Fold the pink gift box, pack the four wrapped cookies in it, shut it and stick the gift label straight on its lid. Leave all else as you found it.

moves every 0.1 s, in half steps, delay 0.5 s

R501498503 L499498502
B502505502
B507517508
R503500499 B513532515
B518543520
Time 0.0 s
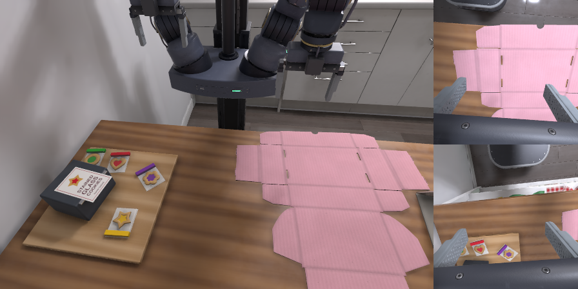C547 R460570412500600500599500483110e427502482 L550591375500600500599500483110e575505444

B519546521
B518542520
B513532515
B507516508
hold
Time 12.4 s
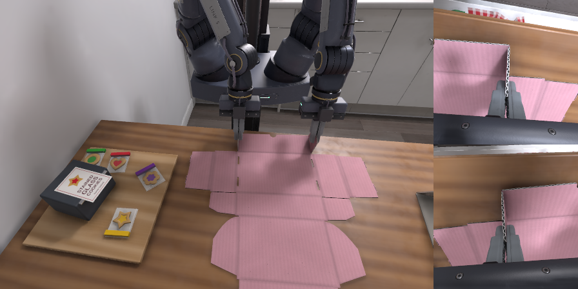C547 R511629378499599485600500491002e475513422 L567629373499599486600500491002e565507424

R501514487546500497500 L500512484544500496500
R501516487544500496500 L500512484541500497500
R500516488537500496528 L500512488534500497528
hold
L502506501
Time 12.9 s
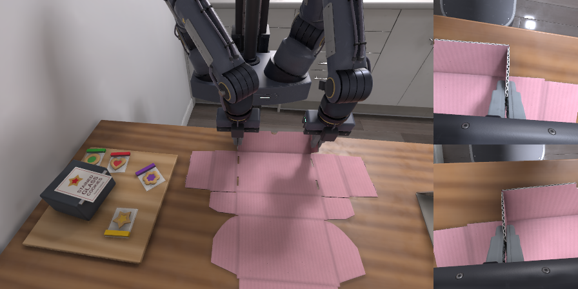C547 R510629373503596528600500491002e470528406 L566629369503596528600500491002e559520406

R502510504497500501500 L501506503496500500500
hold
hold
hold
hold
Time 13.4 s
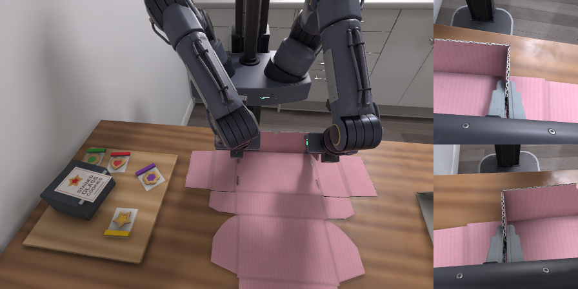C547 R510630370505583555600500491003e473542397 L566631365505583555600500491003e558534395

hold
hold
hold
L502498501
R502498501
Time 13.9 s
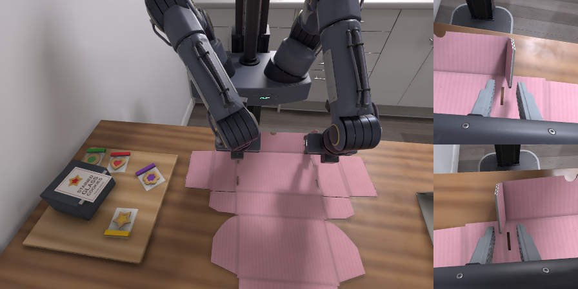C547 R510632370505584554600500491030e473542396 L566632366505584554600500491030e558533395

L502500501
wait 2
R496498484485500502540 L501496482485500502540
R492496463470500503500 L502494462470500503500
R489492452461500503500 L503492453461500503500
R484494453460500502500 L505496452460500502500
R469498463462500501500 L523498458463500504500
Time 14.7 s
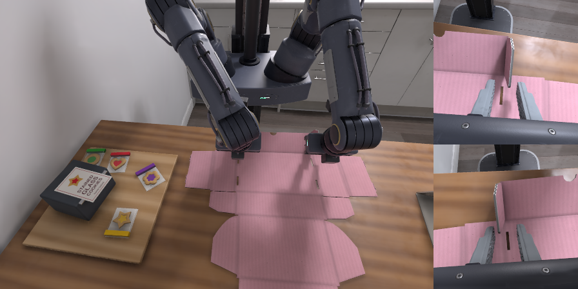C547 R510632370505584554600500491030e473542396 L566632365505584554600500491030e558533395

R449502477468500499500 L545502467468500507500
R423508489472502497500 L574508477472500509500e549480508
R403510498472502497500 L594510483472498509500e563484507
R396512503473502495500 L601512486473498510500e574488504
R399512505473500495500 L600510488476498509500e577492504
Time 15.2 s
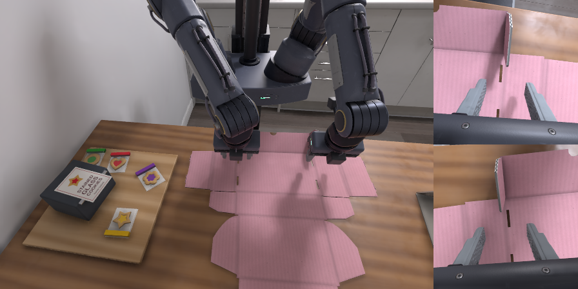C547 R508631361503594533600500491066e472535400 L567631356503594533600500491061e560527399

R435506503483500497500 L563506491483500506500
R473502503494500499500 L524502498
hold
hold
hold
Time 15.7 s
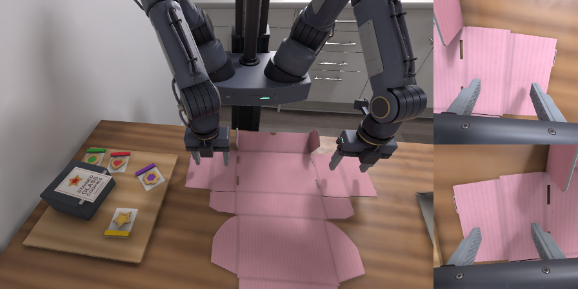C547 R486633358506600505599494491070e456524412 L589633349495600505599505492070e577522402

hold
R502512501499500502500 L497512501
R503524499 L495524501501498498500
R503532499501498503500 L493532503
R504528498501498503500 L492528502501500498500
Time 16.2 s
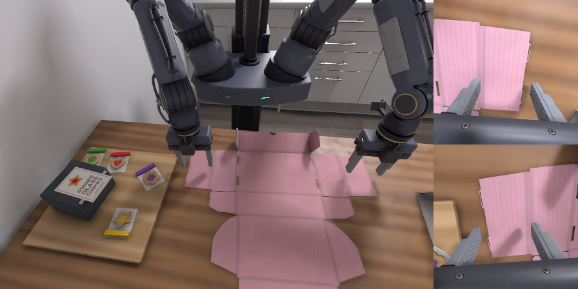C547 R480634358507600499599493491070e454524414 L594634349493600500599507491070e580521403

R509518501 L491520504
R513506501 L488506505
R515500502 L485500505
R513500501 L484500504
R513494501 L485494502
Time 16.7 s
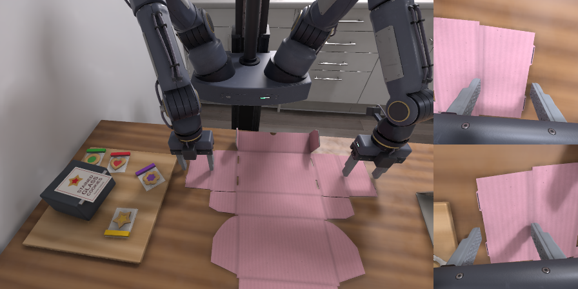C547 R480639358506600500600494492070e455526411 L593639349494600501600506492070e579524401

R513486501 L485486502
R516474500499500497500 L483474501501500503500
R521466501 L480466502501500503507
R525462501500500496506 L475464504
R530464501 L471468506
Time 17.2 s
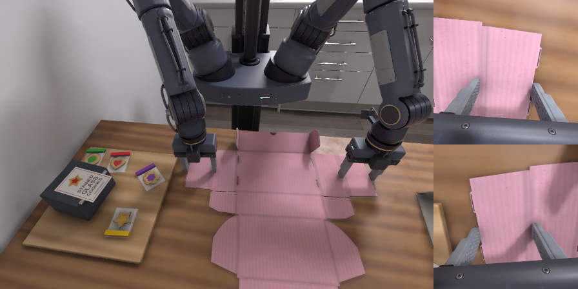C547 R482641358504600500600496492073e457527409 L591641349496600501600504492073e577524400

R533470499499500495500 L466472506
R530476501 L472478504
R496490502 L505492503
R462510505 L539510500
R455538506500500496510 L545536499
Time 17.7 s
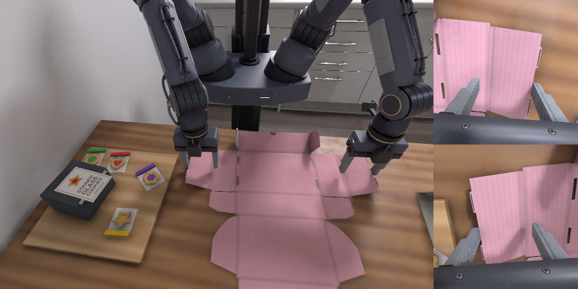C547 R484633357503600500600497492074e458523412 L590633349497600500600503492074e575520404

R475554506 L524554498
R500544504 L502544501499500502500e499526474
R509518501499500497500 L489518503498500503500
R519502500498500496494 L481500505
R523496500 L474496505499500502500
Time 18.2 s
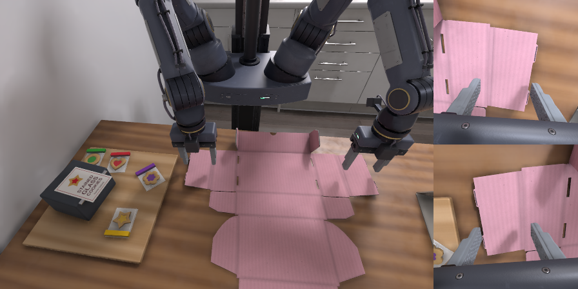C547 R480633358505600499600495492070e455523414 L593633349495600501600505492070e579521403

R523484500500500496500 L477484503500500504500
R519470500500500493500 L480472502502500508500
R523466500 L475466504
R533470499 L468470507
R538474499 L464476506
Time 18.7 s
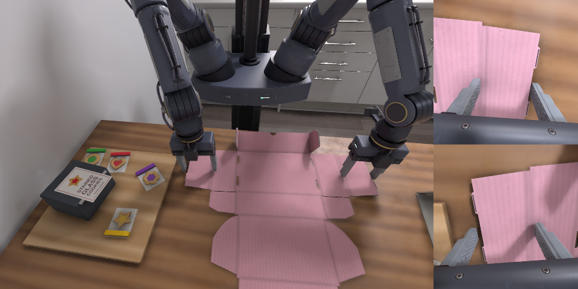C547 R482639358507600499599493492081e455526411 L591639349493600500599507492070e579524400

R542478499 L459482506
R545484499500498493506 L456486507500500507506
R543490498 L456490507
R529488498 L469488505
R523488500498500499490 L475488504502502501490
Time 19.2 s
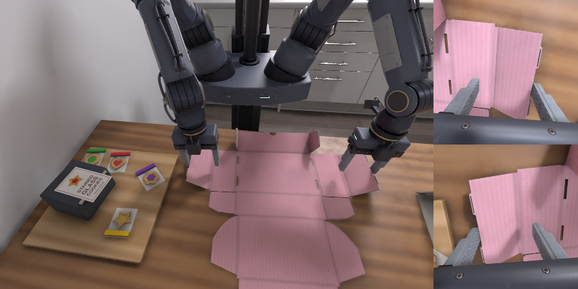C547 R485631357507600500599493491074e457523413 L588631349493600500599507493074e577520404

R508496502500500504460 L491498504500502496460
R492504502501500510460 L508506502499500490462
R481510505501500514460 L518512501498500487500
R480510502499500513500 L519510500498500487500
R489508503499500509463 L512506500499500490500
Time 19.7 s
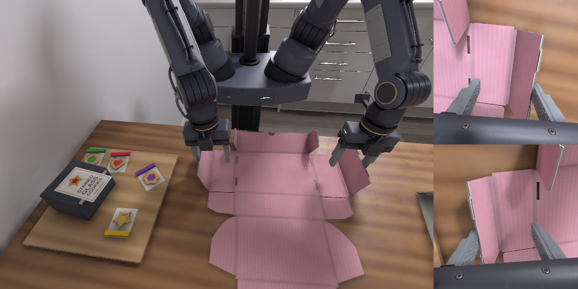C547 R493628357510600499599490492071e460522413 L580628350490600501599510492062e575517407

hold
hold
R501500503500500500475 L501500503500500500476
hold
hold
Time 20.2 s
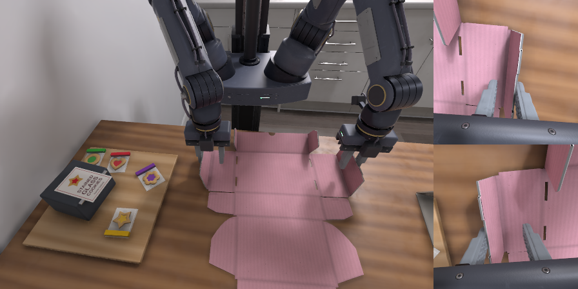C547 R490630357500600500600500492033e463522412 L583630349500600500600500492024e571518406

hold
hold
hold
R503496502 L495496501
R506478501 L492478502
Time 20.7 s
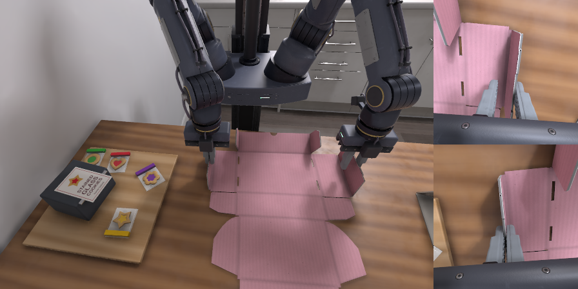C547 R490630357499600500600501492002e464522412 L584630349500600500600500492015e571518406

R511458502 L486458503
R521446501 L479446504
R528448500 L474448505
R534452497 L466452503
R541456497 L460458504
R546466497 L456466504e481492517
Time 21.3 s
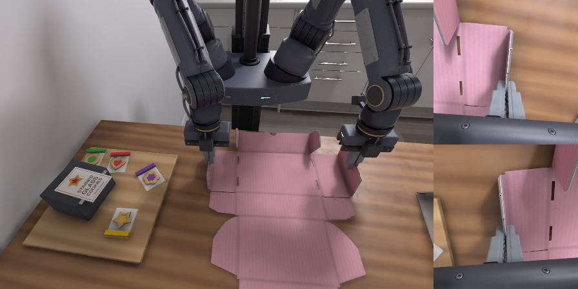C547 R490629357498600500600502492002e464521413 L584629349501600500600499492002e570518407

R550472497 L450470505
R550480497 L448478506
R545488499 L455488506
R529496498 L472496504
R513500501 L486498503
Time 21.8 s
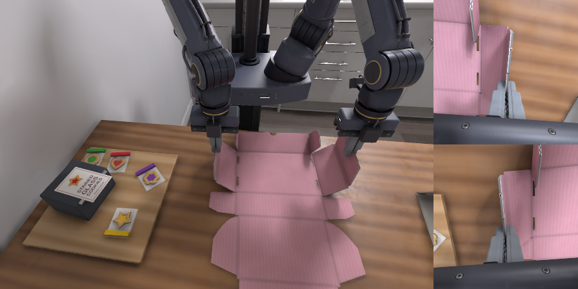C547 R497616356498600500600502492002e467517417 L577616350502600500600498492002e567512415

hold
hold
hold
R472510504499500497540 L528510500501500503540
R444520504499500497540 L556520496501500503540
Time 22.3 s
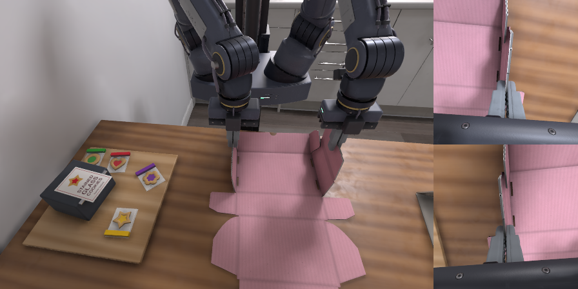C547 R506612356499600500600501492002e471518416 L567612351501600500600499492002e563511417

R436530499501502498540 L563528488501500503540
R449530488501500498540 L549530480500500500540
R458522473500500500540 L537522466500500500540
R465514456499500497531 L524516452501500503540
R481516430499500495500 L507514430500500507528
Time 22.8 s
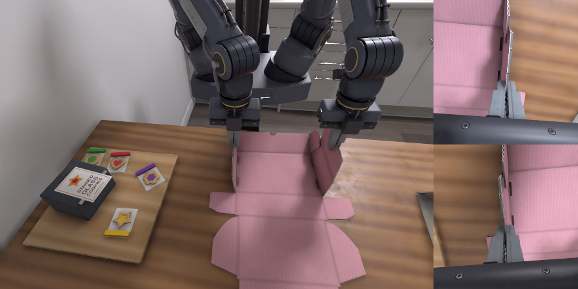C547 R503613356499600500600501492002e468517417 L571613350501600500600499492002e566512416

R494520413499500490500 L493520414499500509500
R505534421499500490500 L482532424499500509500
R511546442 L477548445500500507500
R518560469498500496500e510554459 L475560471e485552459
R522562487e508544470 L477564491
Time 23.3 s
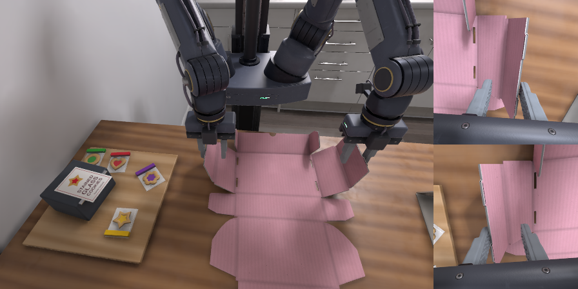C547 R491619349501600500600499492054e464524411 L581619342499600501600501492050e570520405

R514542497 L484542500
R507516500
hold
hold
R499512502499500502500 L497512501498500499500
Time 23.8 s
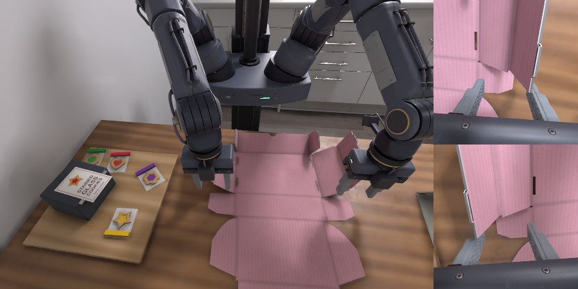C547 R494629334506600500600494492060e466536401 L576629327493600502599507492059e570532394

R500526500 L496524500
R501532498501500503500 L494532499499500497500
R500528496 L494528499
R505518499 L490518501
R509506501 L489506503
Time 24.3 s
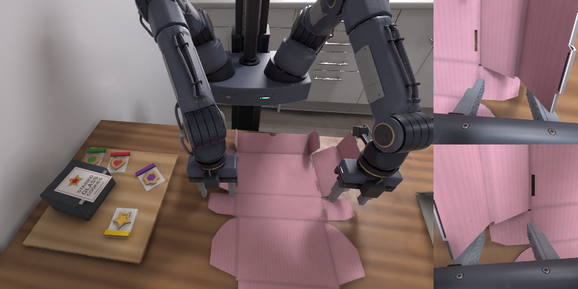C547 R495634333507600499599493492060e467539399 L574634327493600501599507492059e568534392

R515500502 L485500502
R516500500500500500500 L485500502
R513494501 L486492503499500502500
R513486501 L486484503
R515472502 L484472504
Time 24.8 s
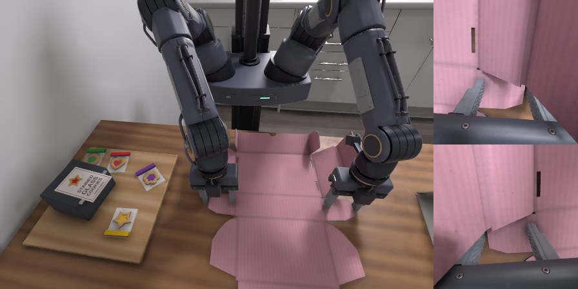C547 R496641332505600500600495492060e469543396 L573641326495600500600505492060e566538390

R520464502 L479466504
R527460502 L475460504
R530462501 L470464503
R534466502499500495507 L466468503
R530476501 L470476503
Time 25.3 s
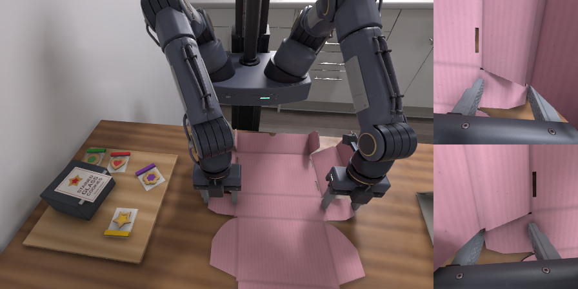C547 R497639332503600500600497492062e470542397 L572639326496600500600504492062e565536392

R493494503 L506492501
R456516507500500496500 L543514498
R452542506 L548540498
R476552505 L523554500
R500542504499500497500 L500542504501500503500
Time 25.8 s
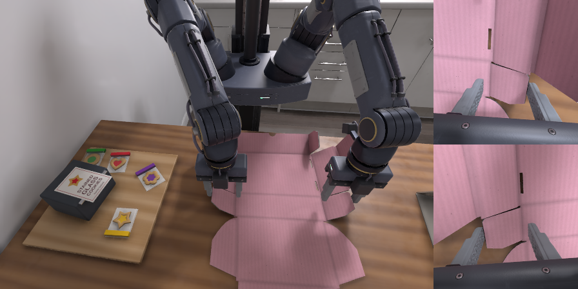C547 R500630331503600499600497492062e473538398 L568630326497600500600503493062e564532395

R508518502499500497500 L489518503
R521500501499500497500 L479500504499500502500
R526494499499500497500 L474496505499500502500
R523484500499500495500 L477482503499500506500e492494505
R519470500499500490500 L480468502500500512500
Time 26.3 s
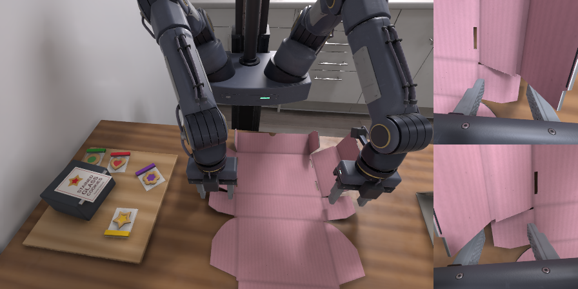C547 R494638332505600500600495492060e468541397 L574638326495600500600505492059e568537391

R523464500499500486500 L476464502501500514500
R525466501499500483500 L475468504502500515500
R528470500498500485500 L470470503502500515500
R531472500498498485500 L472472504501500514500
R531472500499498486500 L472472504500500516500
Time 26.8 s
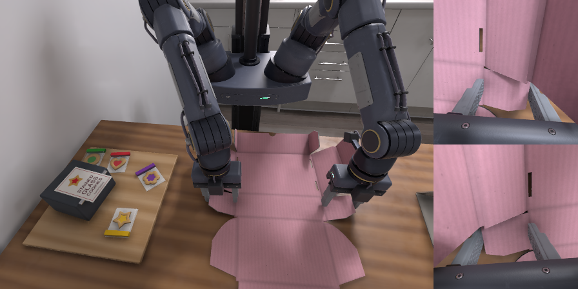C547 R498637332508600499599492492062e469541397 L571637326492600500599508493061e567535392

R526476499499500486486 L474476505501500514486
R525480501498502487500 L475480504502500513500
R523486500499500490500 L475484504501500510500
R523496500500500493500 L477496503500500507500
R523506500 L475506504
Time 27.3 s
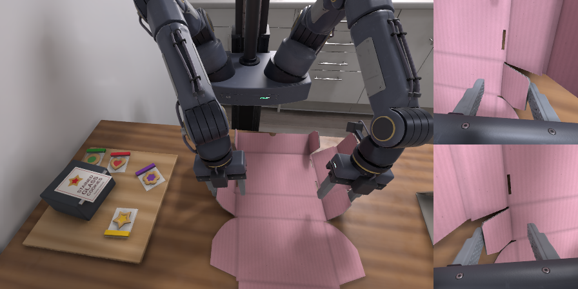C547 R503630331519598498598481492060e466539399 L565630327481598501598519493060e570532394

R532516501 L465518505
R542524499 L457524505
R538534499 L462534505
R526540499 L476540505
R513542501499500497500 L485542505499500502500
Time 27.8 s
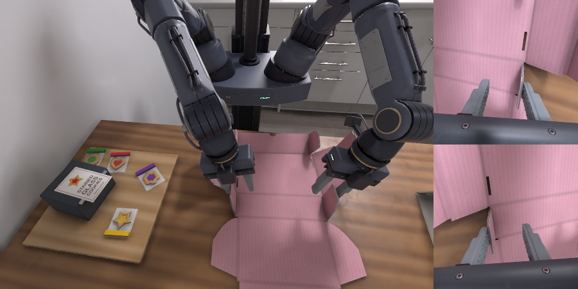C547 R510626331528596498596471492046e466539399 L558626327471596502595529493046e572531394

R505536503 L493536503500500504500
R501524503499500497500 L499522502
R499508502 L502506501
R496492502501500503500 L504492500499500497500
R492478502500500507500 L509480501498500492500
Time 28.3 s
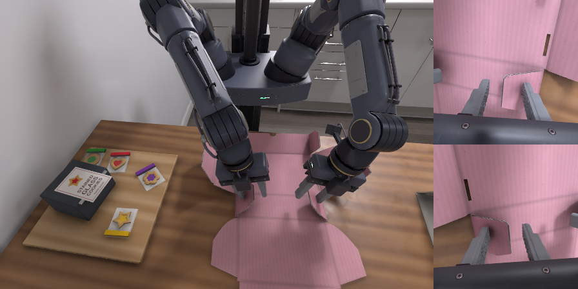C547 R519634330529596498595471492046e471544395 L550634328471596502595529493046e568535392

R486466503501500514500 L513468501498500485500
R479464504501500522500 L520464502499500478500
R471470506502500524500 L529468498498500476500
R461476503503500523478e514492504 L538476499498500476484e470494512
R462490501511500521500e513518489 L537490513498500480500
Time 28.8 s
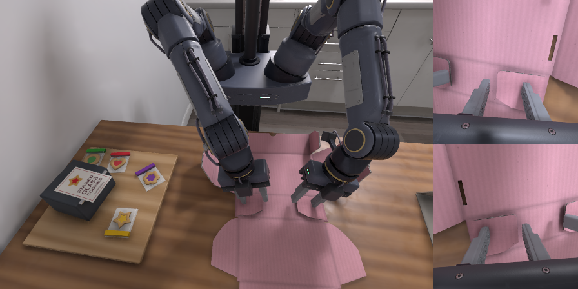C547 R519637330529596498595471492046e471545395 L550637328470595502595530493045e568535392

R469506498520498517500e520548477 L532502528499500483500
R474514496524498514500 L531508534498500485500
R476514497523498512500 L527508532499500486500
R484506500515500506500 L516504521501500491500
hold
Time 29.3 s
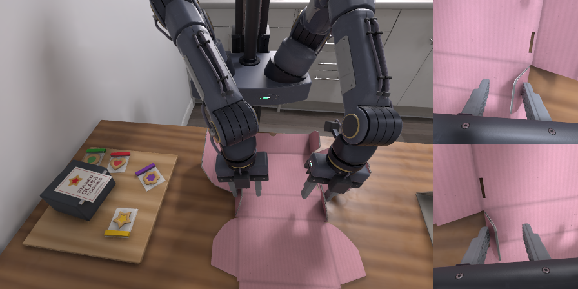C547 R512630331511599500599489492046e476542396 L557630327489599500599511493046e561531396

hold
R501498503499500502476 L501498503
hold
hold
hold
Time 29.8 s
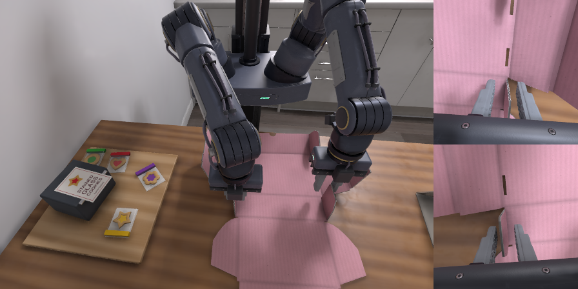C547 R506632330502599517600500492024e480553391 L563631334499600499600501493030e559528399

hold
hold
hold
hold
hold
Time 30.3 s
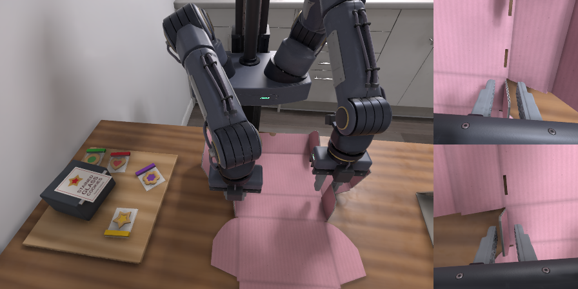C547 R506632330501599517600501492021e481553391 L563631334500600500600500493030e559528399

hold
R500496507483500501500
R499492513466500503500
R500490519454500503500
R499490521451500504500
R501490522447500503500
R501492522446498505500
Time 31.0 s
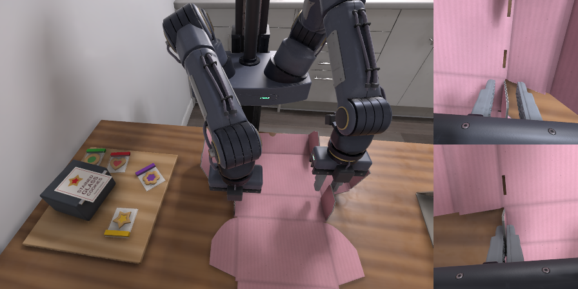C547 R506632330501599516600501492003e481553391 L563631334500600500600500493030e559528399

R503494523446498505500
R502496524446498505500
R504498521461498503500
R503498514483500501500
Re517502503
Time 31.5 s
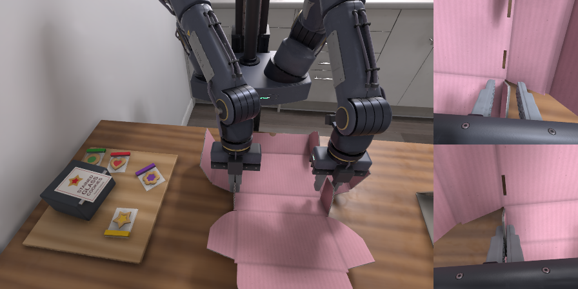C547 R506630334497595470600500491003e479526407 L563631334500600500600500493030e559528399

R498500499497500501500
hold
hold
L499498502498502499470
L498498503
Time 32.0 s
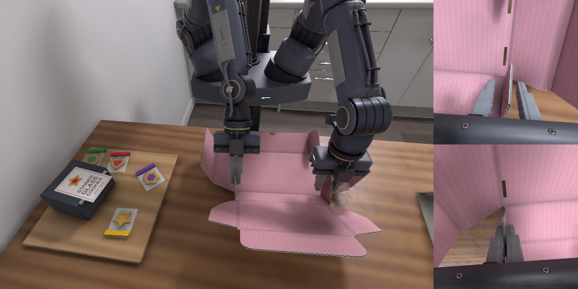C547 R507629338495584447600500492002e497519418 L563631334500600500600500493030e559528399

L497498505501504498500
hold
R500498500497500501528 L498500503500502500500
hold
hold
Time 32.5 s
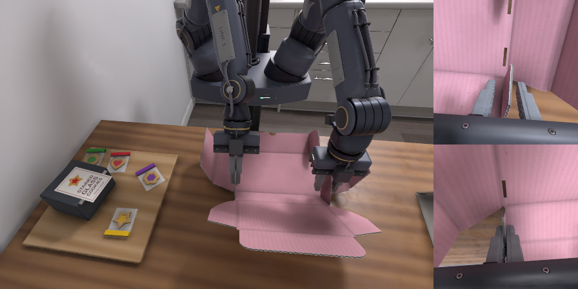C547 R507629338496584446600500492002e497519418 L563631334500600499600500492030e559528399

hold
hold
hold
hold
hold
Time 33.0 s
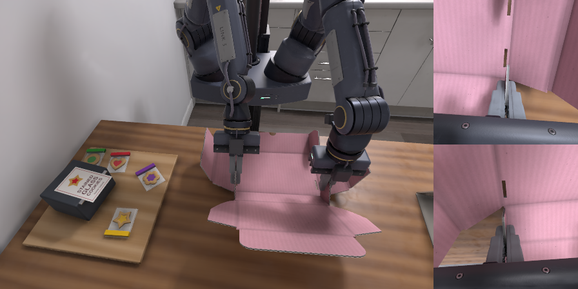C547 R507629338495584446600500492002e497519418 L563631334500600500600500491002e558528399

R499500502500500500500
hold
R499498509
R503496541
R508496577
R512496598
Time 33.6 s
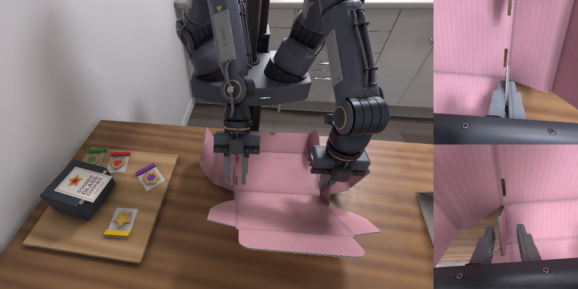C547 R507629338495584446600500492030e498519418 L563631334500600500600500491002e558528399

R508496600500502500500
R507496602
R508496600500502500500
R509496598499502502500
R508498593499502502470
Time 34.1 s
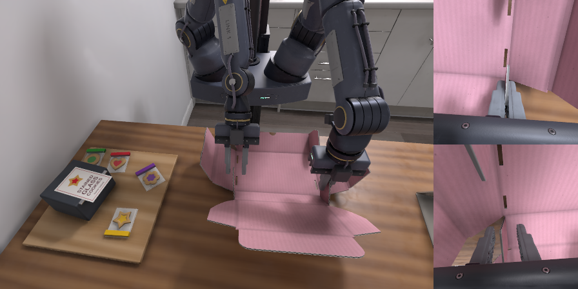C547 R508629348496584446600500492030e503516424 L563631335500600500600500491002e558528399

R504498560
R500500523
L500500500
R500500500
hold
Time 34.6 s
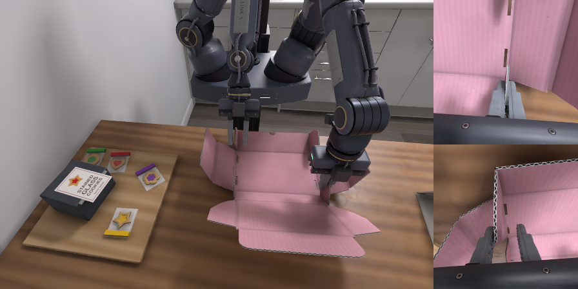C547 R510628375494583445600500490030e522513450 L563631335500600500600500491002e558528399

R500500500503500499500
R500504496515502498500 L501500503493500500500
R500504488528502496500 L500500504486500501500
R499504483537502496500 L499500506483500501500
R496506479543502495500e342504394 L499500506483500501500
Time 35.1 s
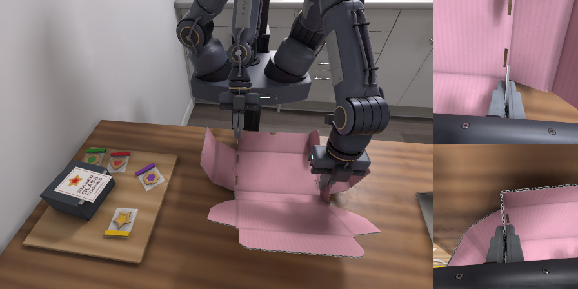C547 R510628378494583445600501490003e523513452 L563631335500600500600500490002e558528399

R496508479543502495500 L500502507483500501500
R496510479543500495500 L500502507480502502500
R498512480543500495500 L500502507480502502500
R498514480543502495500 L500502507483500501500
R497516482543502495500 L500502507483500501500
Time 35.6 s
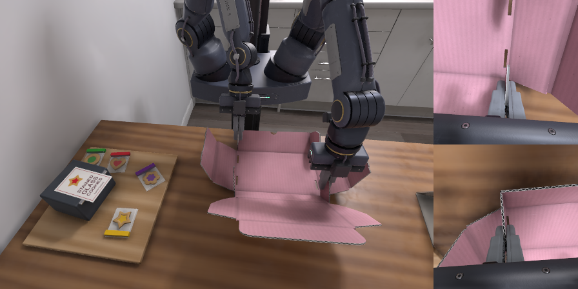C547 R510628375496595468600501490003e490508432 L563631335499600490600500491002e559524403

R497518482543500495500 L500502507483500501500
R498522485541500497500 L500504507481500500500
R498524487541500497500 L500504507483500501500
R498526487541500497500 L500504507482500503500
R497526489541500497500 L500504507483500501500
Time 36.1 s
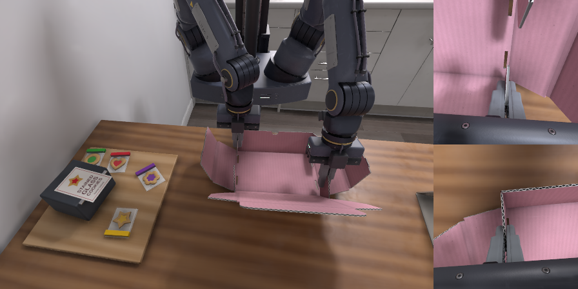C547 R510629371500600504600500490003e477516418 L563632337498597476600500491002e561520406

R497522493530500497500 L501502505486500501500
R498516499513500498500
hold
hold
L501506505483500501500
